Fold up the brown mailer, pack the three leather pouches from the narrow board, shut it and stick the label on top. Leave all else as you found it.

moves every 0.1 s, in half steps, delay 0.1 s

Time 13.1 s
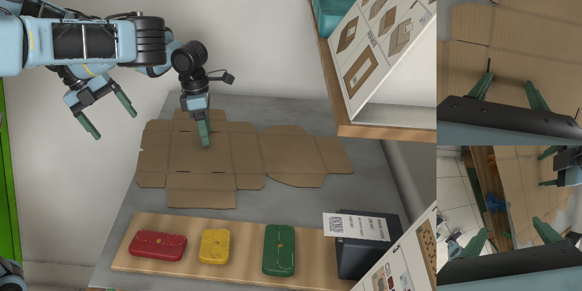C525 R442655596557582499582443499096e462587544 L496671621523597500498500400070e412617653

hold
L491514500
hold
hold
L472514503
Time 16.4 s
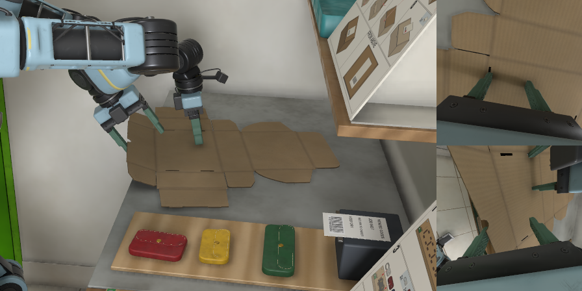C525 R460661595557582507582443505084e469585533 L490671622518598502508500400070e411617654

R530484503514498524491
R531490505519498529500
R536496505519498529493
R546500504518496527500
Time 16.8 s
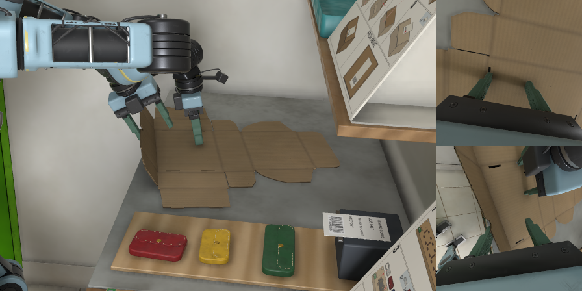C525 R467657596543589517590457500067e475582521 L490671622518598502508500400070e411617655

R556506506518496522500
R559520506510496515500
R559534506503498510500
R552550506496500506500e496520506
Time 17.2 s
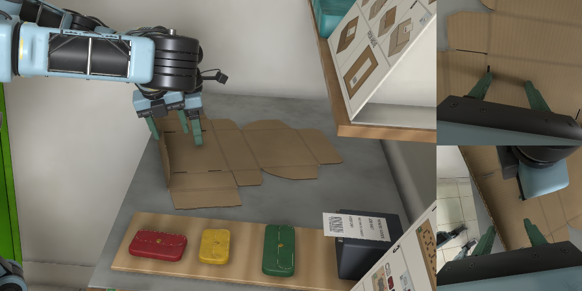C525 R477658596526592528596473500061e478585509 L490671622518598502508500400070e411617654

R539558503494500505500e493522517
R522542500
R513532498496502497495
R498508496
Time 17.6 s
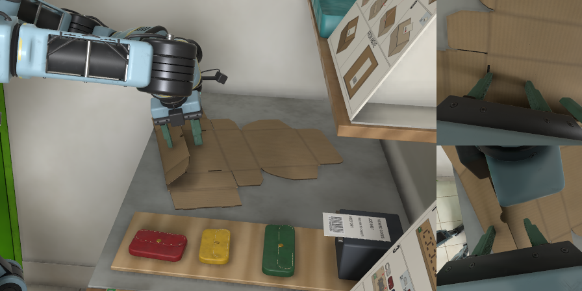C525 R483664597520594527598478502061e477588510 L490671622518598502508501400070e411617654

R484482495497502495489
R462470495499500498500
R445468496500498504477
R431488496498496510500
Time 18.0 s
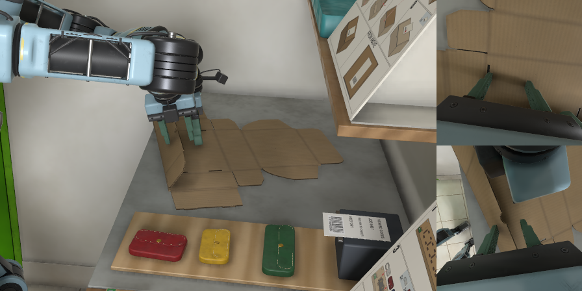C525 R478661596520595525598479502046e478586510 L490671622517598502508500400070e411617655

R432510498498496514477e498506505 L496514502
R450534498498494514500
R472544498499494512500
R488530499499496507500
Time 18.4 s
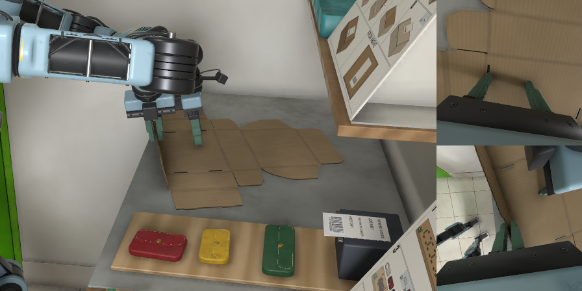C525 R466661596512596525599486505009e477587511 L490671622518598502508500400070e411617655

R493520499498498505494
R495516498498500505493
R490518498498500505495 L497508504
L497470513
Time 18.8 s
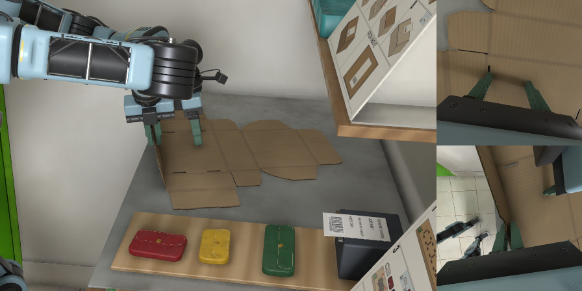C525 R465664596510596526599488507008e477589510 L490671622517598502508500400070e411617654

R491512495 L498428523497500499520e499468530
R495488489498494505500 L504406531487492497500e497460535
R496466482497486504500 L506418535477486503500e495468529
R497452481499484503500 L509422536472484503500
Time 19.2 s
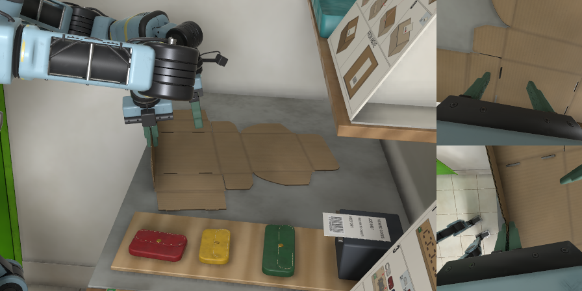C525 R463664595507597525599490510003e477589510 L490658627518598498510496401085e410612660

R497450481499482503500 L511424539471482501500
R498450483499482503500 L513440549471482501500
R498450483498482501500 L513464558472482503500
R500452482500482500500e505466478 L512510556472482503500
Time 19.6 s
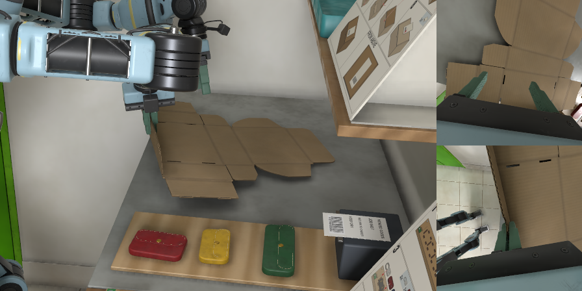C525 R463653591503597525597491523003e479582504 L492642636518596479523475406089e409607665

R501454484501482502500 L513550554473482500500
R500472491 L511572550473482500500
R498490496500496500500 L511568544474482502500
L506544526485490501500
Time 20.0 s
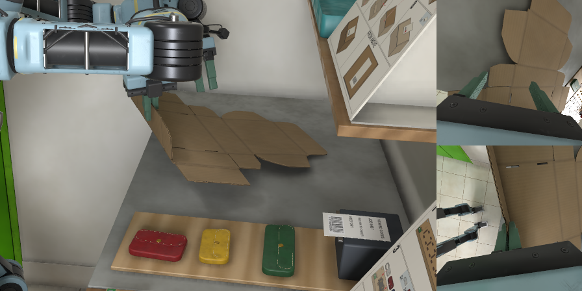C525 R463644587499597525594492534003e480576500 L495649647522590462535457417089e406610666

hold
hold
R500502500
hold
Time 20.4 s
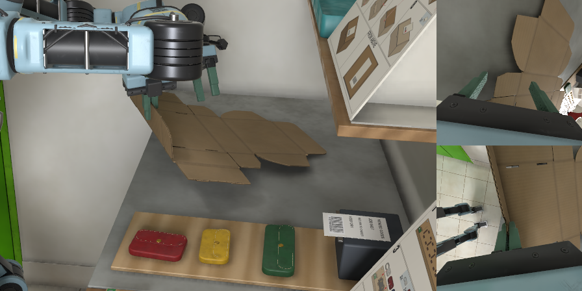C525 R463644587500597526593491534003e480576500 L496655651523587457539451422089e406611665

hold
R500502500
R501502502
R501502502
hold
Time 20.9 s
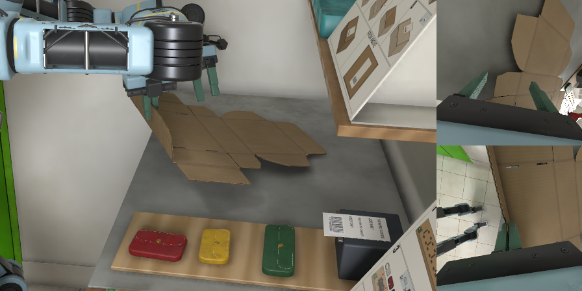C525 R463644588500597525593491534003e480576500 L496655651523587457539451422089e406611665

hold
L500522487
L500540473498498501500
L503538461
L508520458500498500493
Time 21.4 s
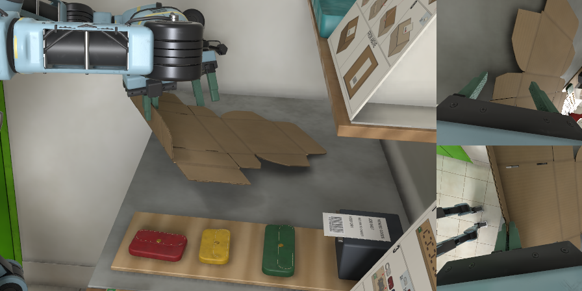C525 R463644588500597525594491534003e480576500 L496658649523587457539451422089e406614663

L513490471
L512462488500500500472
L511446495502500499500
L512450492507502501460
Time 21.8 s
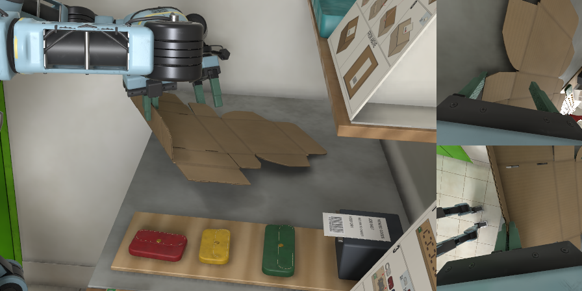C525 R463644588500597525594491534003e480576500 L498658642523587457540451423090e408614661

L511468490515502504460e521470496
L511484486523504506460e526470489
L509498482529506508463
R497504499 L507508483531506509463
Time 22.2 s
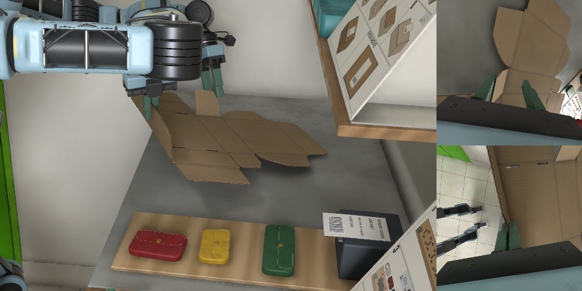C525 R463644588500597525594491534003e480576500 L500650640520592467540461417049e412608660

R495520498 L506518495533506508500
R492540497 L508526503533506508500
R492550497 L505532506530508512500
R495550498 L504528507528508515488
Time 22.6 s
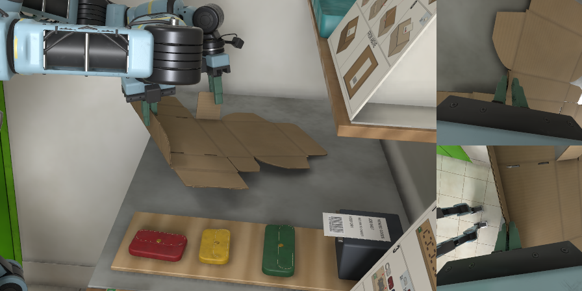C525 R462647587500597525594491534003e480579500 L502653638514598487538482409012e418605654

R495550498 L498524505517504512500
R494550496 L492520506
R496552496e496524506 L486520507
R496550497e496520506 L485518505
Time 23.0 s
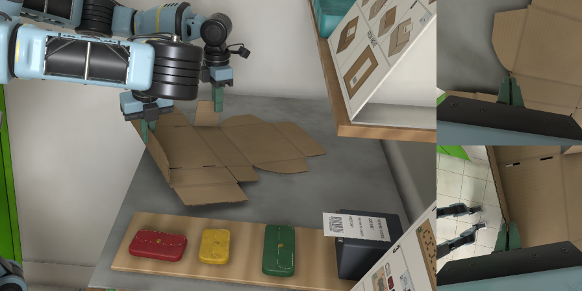C525 R461659587500597526593491534003e479586501 L502659639505600502535500406002e422604648

R499530498500500500500 L489514505
hold
hold
hold
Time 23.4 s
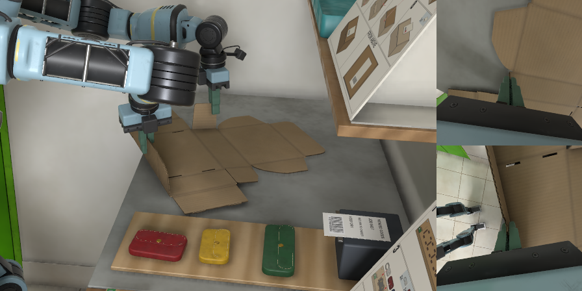C525 R461665587501596527593490535003e478588502 L500660639507600502535499406002e420605650

L496512504500502504505
hold
hold
hold
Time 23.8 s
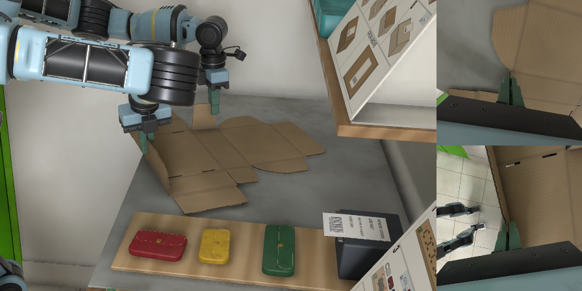C525 R461665587500596527593490535003e478588502 L500660639506600501534499406003e420605650

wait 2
R511506495 L490494498
R518502491 L481480489
R526502489 L477472480500500500500
R528502493500502500490 L476478474
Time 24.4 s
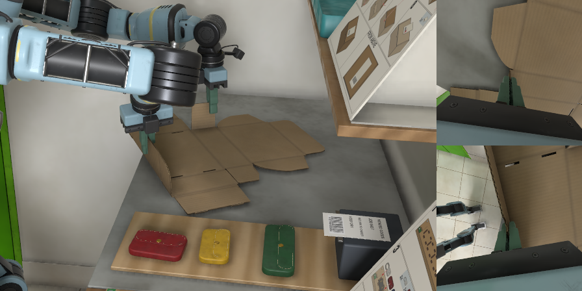C525 R461665587499597526593491536003e479588501 L499659639506600502535500406003e419606652

R529502495499504498500 L473490473
R531502496 L472498471497502504500
R536502496 L470506470
R534502497 L470508470497504504505e488510512
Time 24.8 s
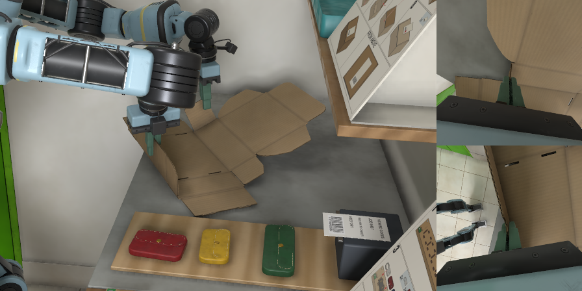C525 R465665585497597525593493537003e479588499 L494655634508600503536500407003e416607655

R536502496 L470518470497504504500
R536502496 L471528474
L469534478499502503500
L463538480
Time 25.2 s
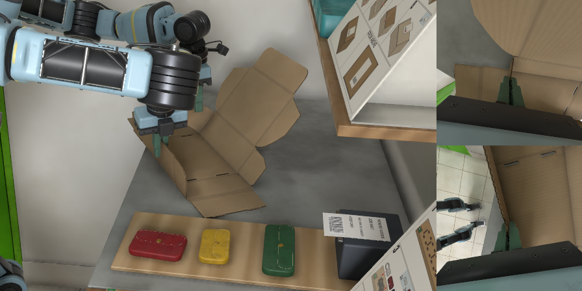C525 R469665583497597525592493537003e479588497 L489656629509600503536500407003e413610658

L462540486
R512500501 L465542488500502504500
L479542495497502513500
L496542500491500522500
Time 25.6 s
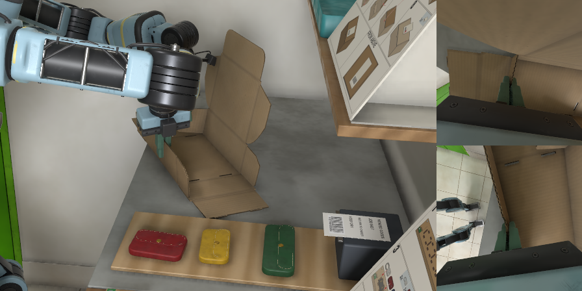C525 R471665583498597525593492537003e479588497 L483661626509600503535500406003e409615660

L504540503491498527500
L504538504492498524500
L504534507494498514500
L501536506
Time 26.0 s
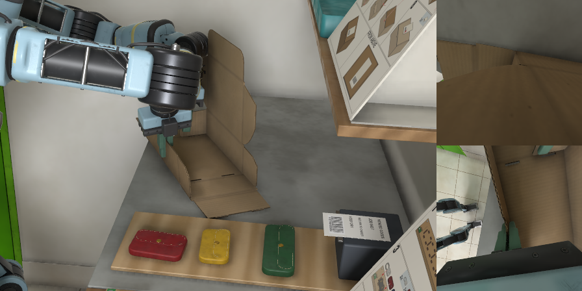C525 R472665584501597526593490535003e479588497 L482667625493600498533501406003e414614654

L502534508
L502532508
hold
hold
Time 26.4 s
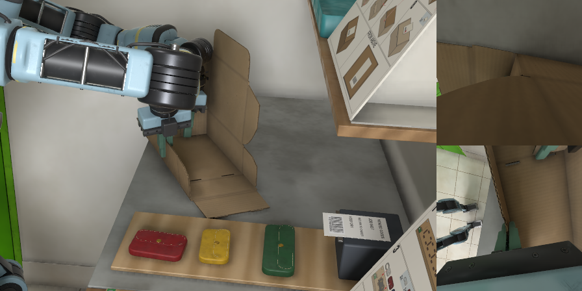C525 R472665584501597526593490535003e479588497 L482671625491600498533501406003e414615652

R503502501500500500500
hold
hold
hold
R503502501500500500500
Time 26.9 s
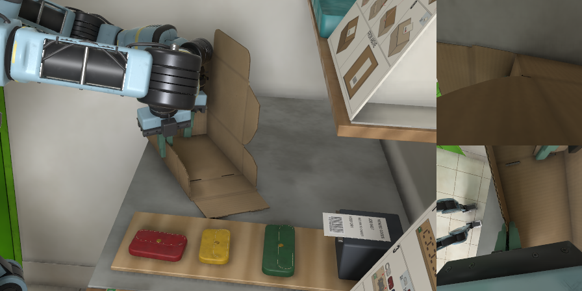C525 R472665584501597526593489536003e479588497 L482671625491600497533500406003e414615652

hold
hold
hold
R504502503499500503527 L499524507497496504490
L499526503
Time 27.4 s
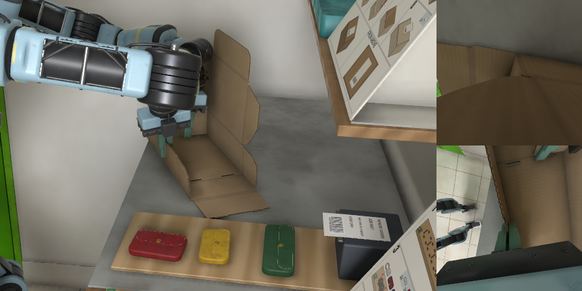C525 R472665584502597526593489536003e479588497 L482671625491600498533501406003e414615652

R504500503500500500500 L498528501
hold
R503496501
R500472500499504503500 L498528501
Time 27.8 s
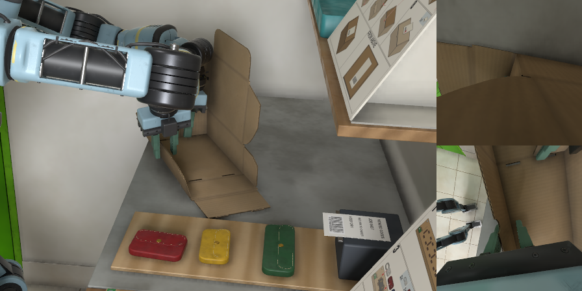C525 R472665584501597526593489536030e479588497 L482671625491600497534501406002e414615652

R500444500500504504500
R502430499
R502434495498500501470
R505460466492500497500e502464477
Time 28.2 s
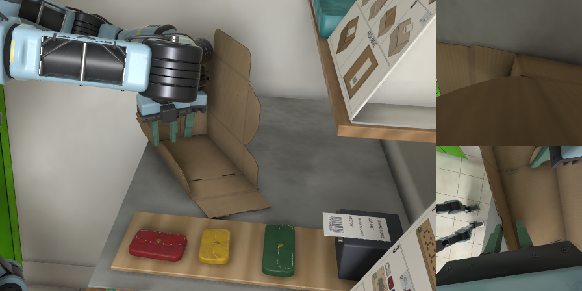C525 R471655583500597526593491534030e480583495 L482671625491600497534501406002e414615651

R506486432487500495500e501470457
R504498418485502496500e498478447
R503500416485502496500e496482446
R506498417484502495500e494482447
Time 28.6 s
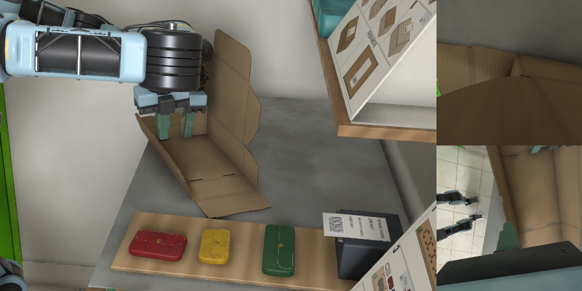C525 R471649573503598520593490534000e480576487 L482671625491600498534501406002e414615651

R505500415484502495500e491484446
R505498415484500495500e489484447
R504498422485500496500e489486450
R504500454
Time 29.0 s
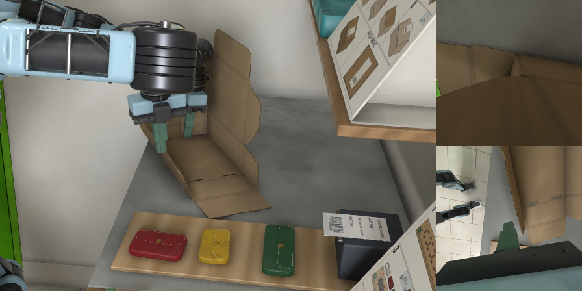C525 R472648552508599507593490534000e478572475 L482671625491600498534501406002e414615651

R505500487
hold
hold
hold
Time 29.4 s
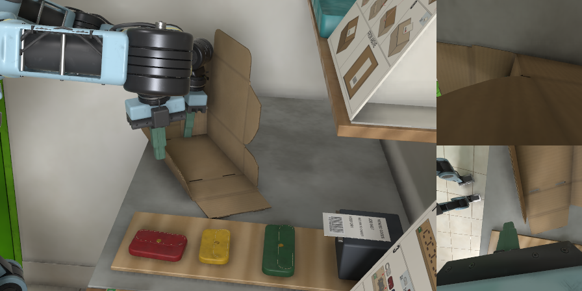C525 R472648545508600504593491535000e477572471 L482671625491600498534501406002e414615651

hold
R506502504
R508502503
hold
hold
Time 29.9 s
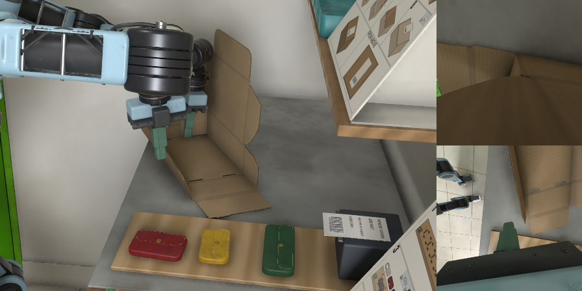C525 R472648546508600503593491535000e477572471 L482671625491600498534501406002e414615651

hold
R508536498
R515568495500498500500
R517580494500496500500
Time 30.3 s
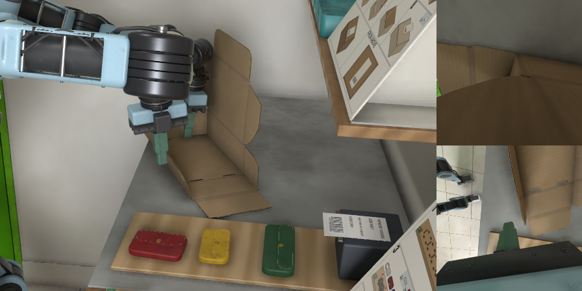C525 R473651545508600503593491534000e477573471 L483671625491600498534501406002e414615651

R522574496
R542548508e504518516
R560518522500500500524e506500526
R553504525
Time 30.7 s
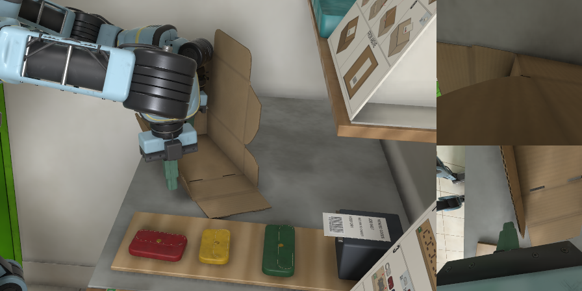C525 R480666545509600503593491536000e477581473 L483671625491600498534501406002e414615651

R535502521500500500540
R518502527500500500532
R507500537500500500536
R494500546
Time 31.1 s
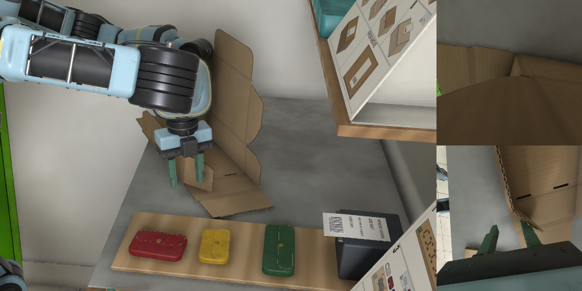C525 R486666550508600503593491536047e478581478 L483671625492600497535500406002e414615651

R486502549500500500504
R488502553
R492502555500498500473
R490502552e503500550
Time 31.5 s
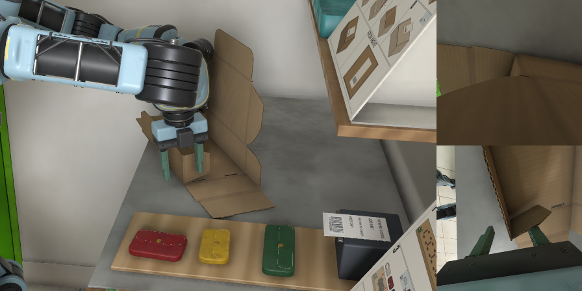C525 R483666560508600503593491536066e479583487 L483671625491600497535501406002e414615651

R486504543500500500461
R487502533
R489502523
R495502513
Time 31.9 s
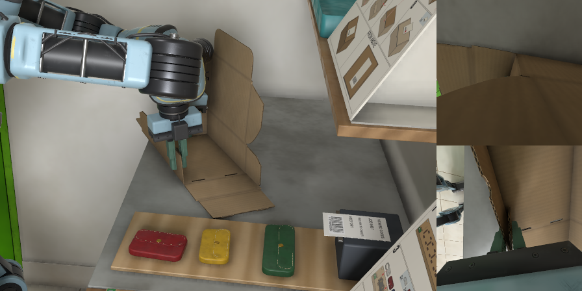C525 R480666570509600503593490536013e480583496 L483671625492600497535500406002e414615651

R500498504500500500509
R504472500
R508442498498500501510
R512428492
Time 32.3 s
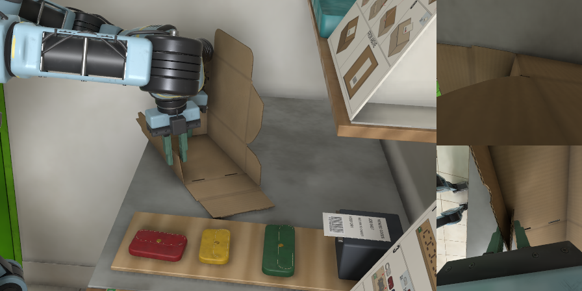C525 R479663570509600503593490536022e480582497 L483671625492600497535500406002e414615651

R515432486503498501470e501458470
R532456475512490501500e498472443
R547482463521482501500
R555496457522478500500
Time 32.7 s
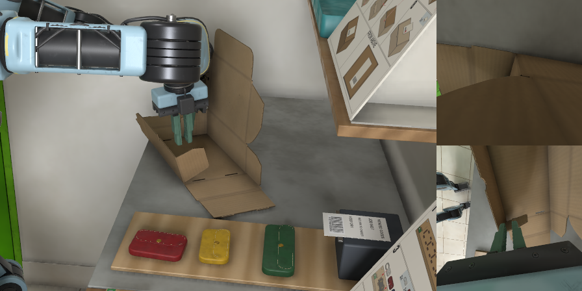C525 R484649566509599509591488540006e480574489 L483671625492600497535500406002e414615651

R555496457524478499500
R554496460524476499500
R554498460524476499500
R558500464525478501500
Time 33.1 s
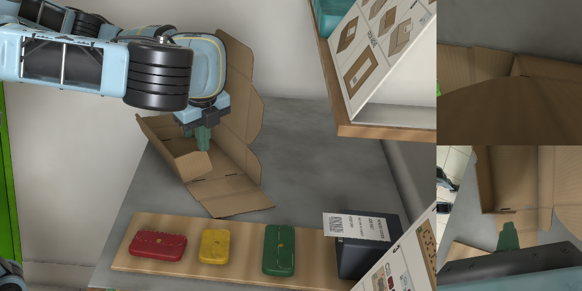C525 R496647556506596529582479553000e477577470 L483671625492600497535500406002e414615651

R562508472525478501500
R566516485526476498500
R565524497526476498500
R563530506524478499500e503538514
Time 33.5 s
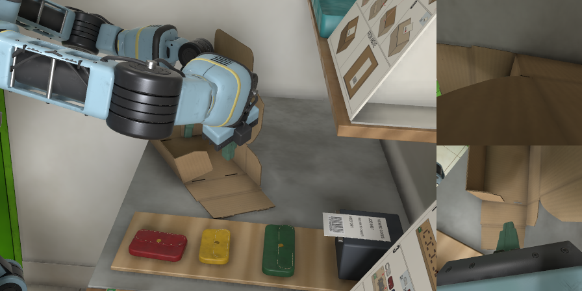C525 R509649551500588547572468561000e473582460 L483671625492600497535500406002e414615651

R562534512524478499500e505542529
R563534514523476497500
R563532514523476497500
R555532511521480498500
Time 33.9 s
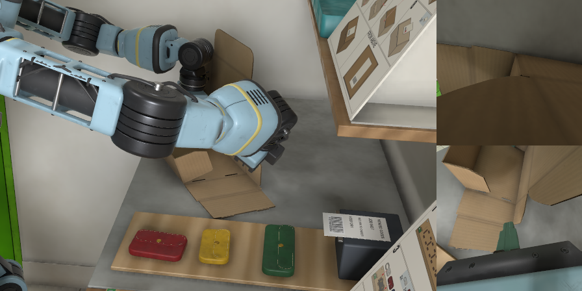C525 R521655552492580560563457565000e473592466 L483671625491600497535500406002e414615651

R548528507520484499500
R540524509515486499500
R516522523508492498500
R496518538
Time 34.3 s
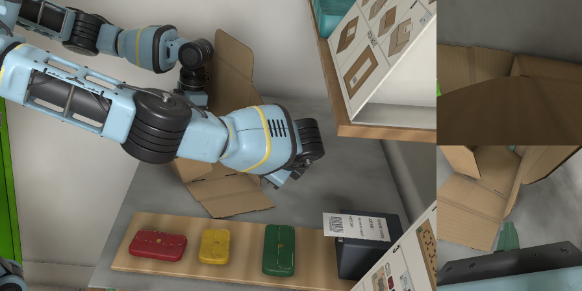C525 R531661555483569570553446566000e475602481 L483671625491600497535500406002e414615651

R488516539
R485514537501498497500
R471510519502490486500e497500466
R451510509503484474500e491498433 L496528500
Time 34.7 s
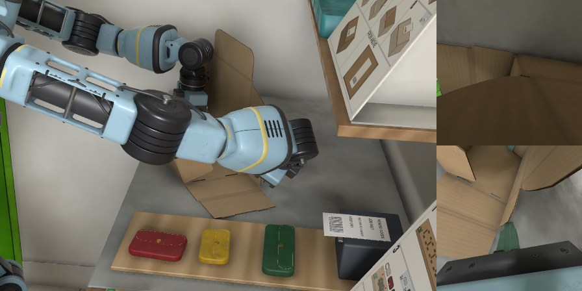C525 R529663560485570570550444566000e474604484 L483671625491600497535501406002e415615651

R440512510505482469500e485500429
R443508515504482467500
R455504509498488465500
R459502511496492464500
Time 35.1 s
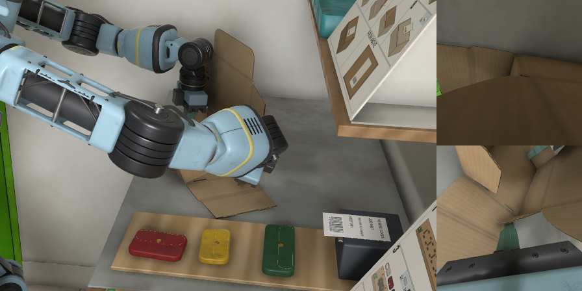C525 R516664562493571570527434570000e472603471 L483671625492600497535500406002e414615651

R467500519494494465500
R471502523492494466500
R476502528491494464500 L496528500497502504500
R479502530489496465500
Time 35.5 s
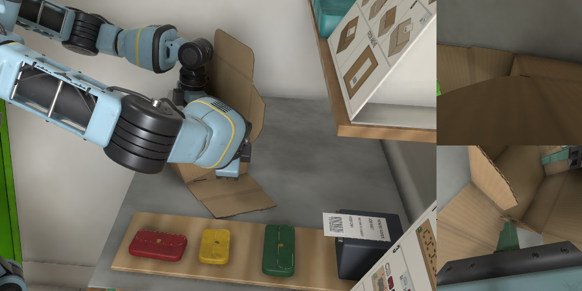C525 R509664566510575566505434575000e471598465 L483671625492600497535501406002e414615651

R485504537484496468500
R491504540480496470500
R500502540479496470500
R505500538477494471500
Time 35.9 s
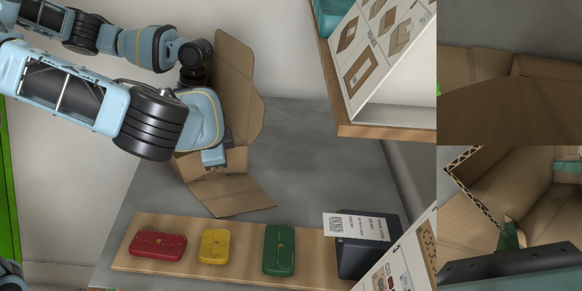C525 R505664574526578557487444582000e474596471 L483671625492600497535501406002e414615651

R512500537477492471500
R515502535476490474500
R518504531476488474500
R520502526480488477500
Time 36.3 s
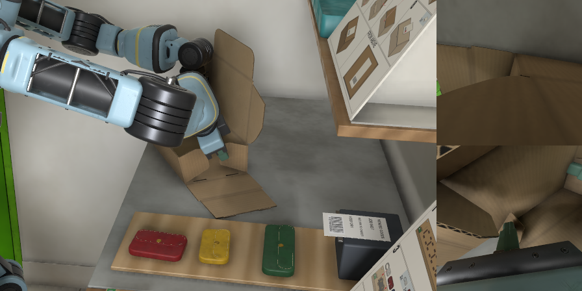C525 R507664581540580545471464589000e476596483 L483671625492600497535501406002e414615651

R512504516487492487500
R504494503495498494500e504488509
R487464487496504493500
R472434471496506487500
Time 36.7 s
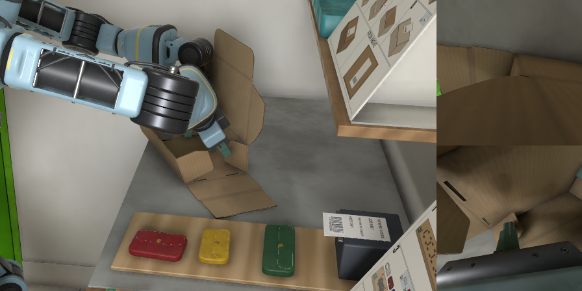C525 R508662583546579540464475590000e478594489 L483671625492600497535500406002e414615651

R468426458496508484500
R469438446495508485500
R478458428495506485500
R486478413495506485500
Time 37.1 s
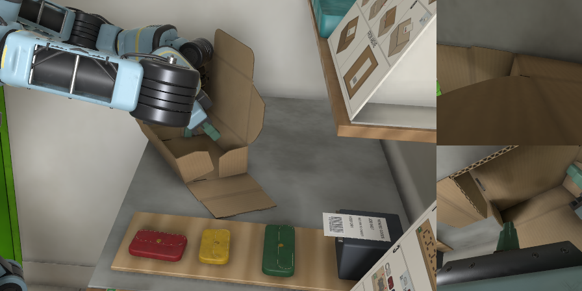C525 R501647573557574535467483593000e478588482 L483671625492600497535500406002e414615651

R490492404495508485500
R491498406495508485500
R488508408495508485500e475502432
R482520413495508485500
